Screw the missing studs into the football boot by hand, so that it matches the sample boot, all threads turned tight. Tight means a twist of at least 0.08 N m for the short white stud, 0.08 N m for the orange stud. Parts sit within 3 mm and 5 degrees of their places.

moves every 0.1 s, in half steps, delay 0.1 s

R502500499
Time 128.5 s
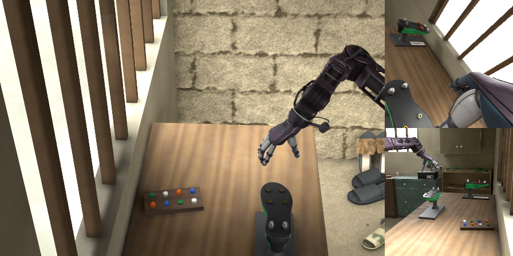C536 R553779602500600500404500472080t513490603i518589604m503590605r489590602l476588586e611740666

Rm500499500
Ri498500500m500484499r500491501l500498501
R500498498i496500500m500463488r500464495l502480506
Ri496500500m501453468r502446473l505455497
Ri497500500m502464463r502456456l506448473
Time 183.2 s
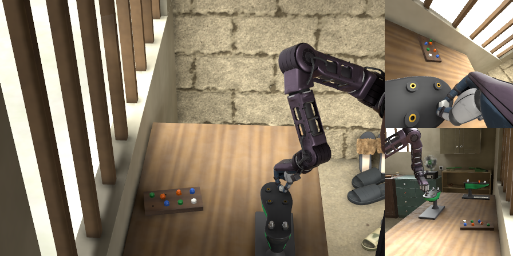C536 R558817615500600500431500573003t516528605i514551606m505538553r491536547l482535543e567723641

R501498496500494500500t500501500i500499500
R501498496500484500500t500498500i500502500
R501498496500472500500t500496500i499504500
R500500498502450500500t500493500i500506499m500500502r500500501l500500501
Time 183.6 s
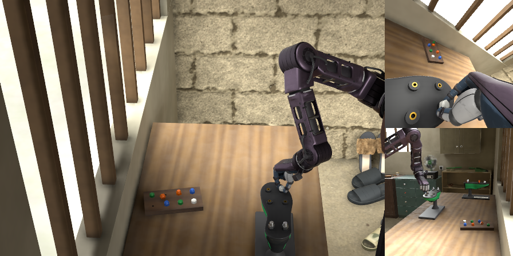C536 R558817615500600499424501565007t516527605i513555607m505538553r491536547l482535543e566723642

R500500500501418502500t498494500m500498503r500500503l500499503e489498547
R502498500500396500500t498497500i500502499m500497505r500499503e474514586
R503498503498388500500t497499500m500499506r500498505l501499504e466536619
R502500500498388500500i499499500m500500505r500500503l500500503e468550643
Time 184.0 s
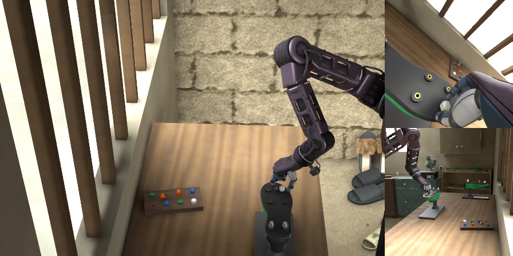C536 R558817615500600500400500501013t514521605i513558605m505535558r491535551l482534546e562725658

R502500499500386500500m500501504r500501503e481564658
R502498499500388502500r500500502e499568654
R502498500498394501500i500499500r500500502l500500501e514560633
R500500500498400500500
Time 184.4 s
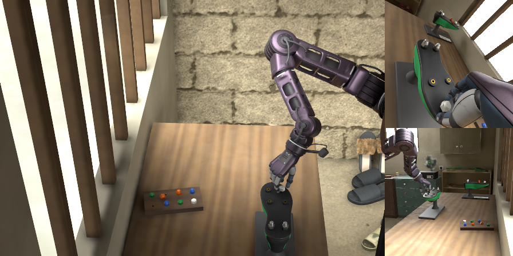C536 R558817615501600500424501435013t513521605i513558606m505536562r491535554l481534548e560735682

R500500498500416500500r500500501
R499500496500430500500l501500501
R500500498500438500500r500499501
R499498498498440501500e501518513
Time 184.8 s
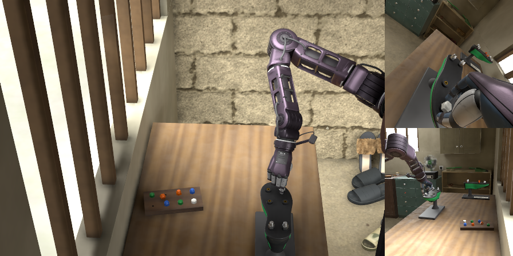C536 R558817615501600501478501402013t513521605i513557606m505536562r491534555l482534549e563742696

R499498498498440501500l500499500e497536514
R500500498500440500500l500499500e492548508
R502500499500438500500e490556506
R504500499498452500500
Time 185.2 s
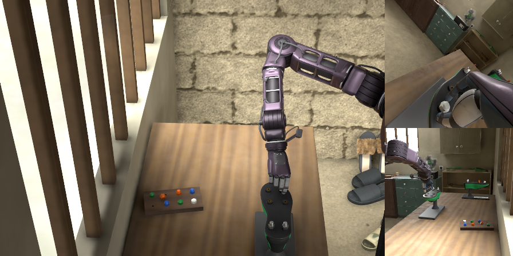C536 R557817615501600500522500402013t513521605i513557606m505536562r491534556l482533550e561751698

hold
R504498499500494500500
hold
Rt500503500i500498500
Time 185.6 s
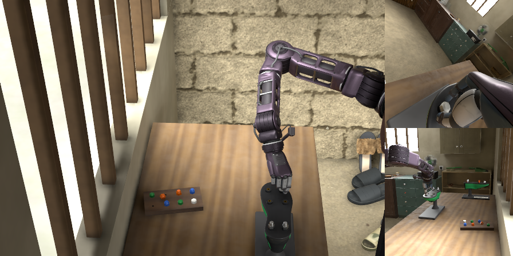C536 R558817615501600499532499405013t513521605i513557606m505536562r491534556l482533550e561753697

R500500498501484502500t500506500i500494500
R500500498501460502500t500506500
R502500499500454500500t500506500i501494500
R502500499500462500500t500501500i501494500
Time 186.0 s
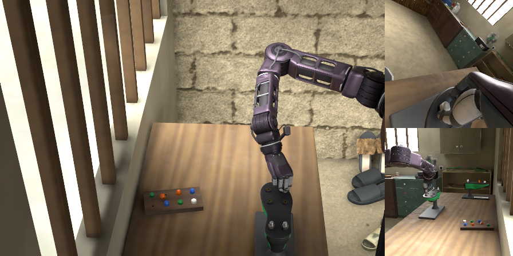C536 R558817615501600500552500414006t513525605i513552606m505536562r491534556l482533550e559754694

R502500499500476500500t500501499i501493499
Rt500510497i501491497
Rt501522492i503482492m500500498r500500498l501500498
Rt503532486i505474486m500500497
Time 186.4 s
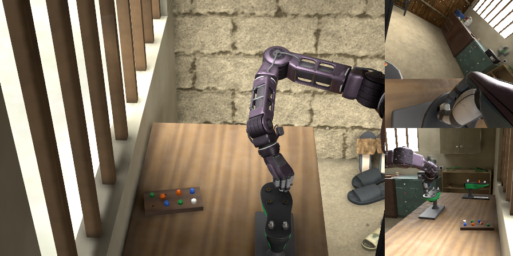C536 R558817615501600500560499420004t513526605i513549606m505536562r491534555l482533549e558755692

R502498500500514500500t503532485i505473485r500500497
R502498499500538500500m500500497l501500498
R502498499500558500500m500500497r500500498e517486533
R502500500502570500500i505473485r500500498l500500498
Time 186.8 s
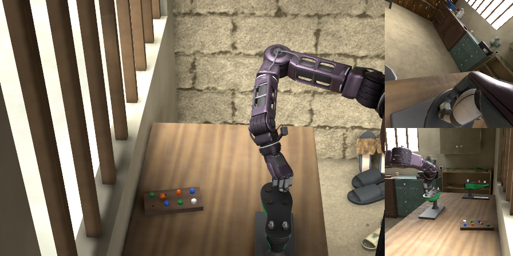C536 R558817615501600500545500411003t511527605i514549605m506536558r492534553l483533547e559755695

R500500500502574500500t506530486m500500497r500500498l500500498
R502500499500574500500e514506528
R502500499500576500500t508529486m500500498r500500498l500501498e509528523
R500500500500578500500
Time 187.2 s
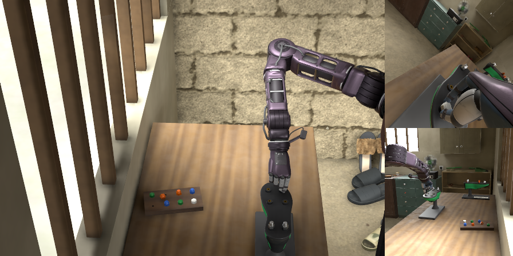C536 R558817615501600500486500401002t509528604i513550605m506537555r492533550l482533545e563754701

R500500500500584500500t509529486m500501498r500501498
R502498500500592502500
R502498500500602502500
R502498500500598500500e468492427
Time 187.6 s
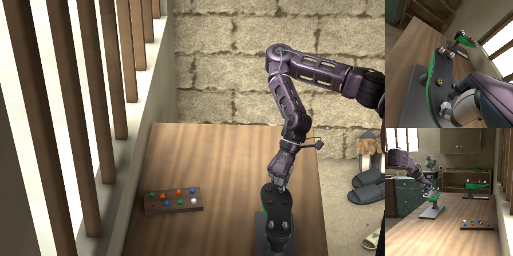C536 R558817615500600499428500430003t512528604i513551606m506538553r492534548l482534544e560757696

R504500499502592500500r500501499l500501499e466456400
R507500497502590499500e480398366
R504500499502602499500e504364335
R501498502504608501500e526384340
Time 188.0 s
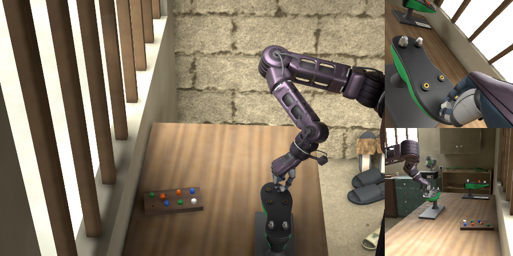C536 R558817614501600498400501492002t511529604i513551606m506538553r492535548l482535543e556739670

R503496503505592503500e528430379
R503496503504570501500t510528487r500501499e522464423
R503498505502562499500e522470440
R505498505502560499500e526470442
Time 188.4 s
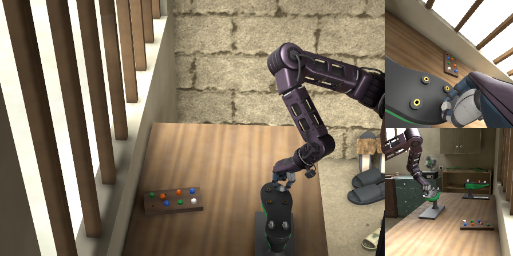C536 R557817614500600499412500547001t507529604i514548605m506538553r492536547l482535543e561728650

R507498504502558499500t514529486i505474486e529472445
R506498501502552499500e528476453
R508498502502532500500t516529486
R508498502502514500500
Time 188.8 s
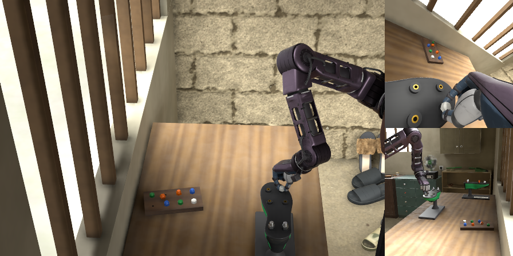C536 R557817614499600499432500573001t505529603i515549605m506538553r492536547l482535543e566724641

Rt519530486
hold
R510498502500500498500t514522491i502481491
R510498502500496498500t504507499i500494498
R508496502500490498500t500499500i499501500
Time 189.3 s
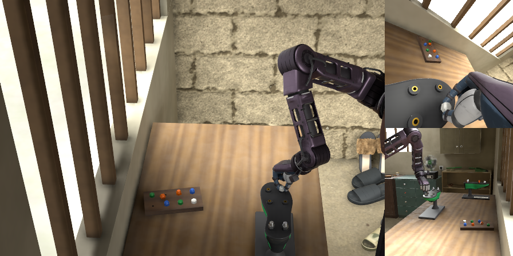C536 R557817614499600499432500574001t505529604i516549605m506538553r492536547l482535543e566724641

R508494502502484499500t500496500i498503500
R507490504502480499500t501494500i499504500
R505480503t505481500i499517499m500499504r500498502l501498502
R500468502500494500500t505481500i498523498m500499506r500498505l500498505
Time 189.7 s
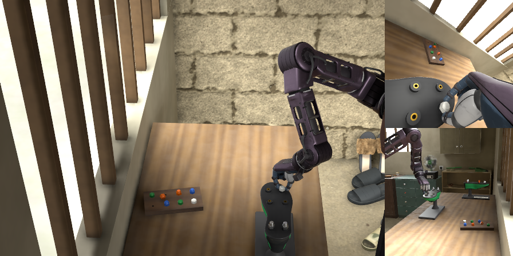C536 R558816615499600500424500565009t505524604i514555606m506537553r492536547l482535543e567722643

R485458505500494500500t505486500i498517499m500499506r500499504l500499503
R466454513502484500500t504495500i499505500m500500505r500500503l500500502
R438468527502458500500m500500504r500500502l500500501e490494588
R416488534500436500500e470530627
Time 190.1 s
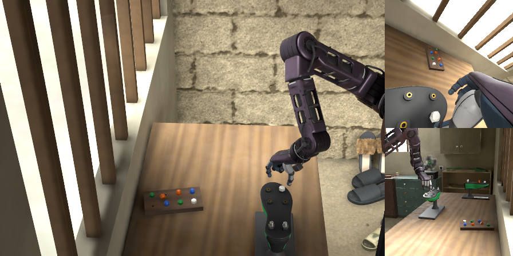C536 R552807617499600500418500557034t511508604i513573605m506536560r492534551l482533546e567718655

R405504537500426500500r500500502l500500501e465562650
R405516537500424500500l500500501e475578650
R409526536500424502500r500500502l500500501e489586633
R410532534500424502500r500500502l501500502e501592619
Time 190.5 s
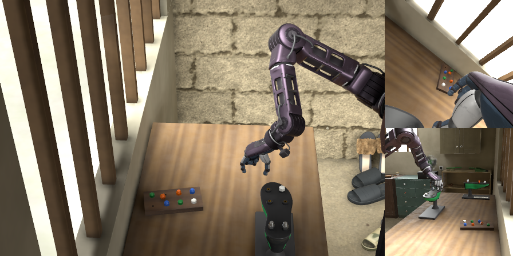C536 R532809625501600499400501508033t512508604i513571605m506536562r492534554l482533548e562733685

R409536536500424502500e508592598
R411538537500426502500e508582570
R423536531500434502500l500500501e503562538
R434532526500442502500e497548514
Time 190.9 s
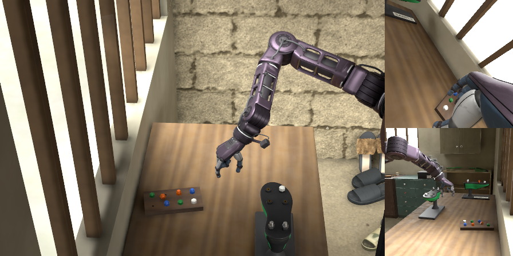C536 R513816632501600500411501455033t512508604i513571605m506536562r492534555l482533550e563749699

R437530524500446502500e492542498
R439528523498450501500e488548489
R441528523500450502500e483556477
R445534522500450502500
